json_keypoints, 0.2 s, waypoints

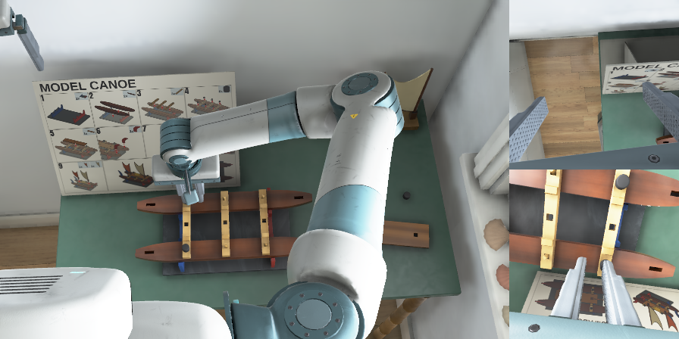R 495 -102 113, 0 0 -100, 9 100 0, 22. L 710 218 360, 0 0 -100, 0 -100 0, 128. Base. Camera -23 -158 1362, 41 -6 -91, -15 -99 0
{"right": {"points": [495.4, -102.4, 233.1, 493.5, -122.8, 113.0, 497.3, -81.0, 113.2]}, "left": {"points": [710.5, 218.0, 480.2, 710.4, 143.9, 360.2, 710.4, 291.9, 360.2]}, "base": [0.0, 0.0, 0.000]}

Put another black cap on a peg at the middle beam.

{"right": {"points": [490.9, -107.3, 234.1, 487.2, -131.6, 114.0, 494.3, -82.1, 114.2]}, "left": {"points": [711.7, 218.1, 479.0, 711.5, 144.0, 359.0, 711.5, 292.0, 358.9]}}
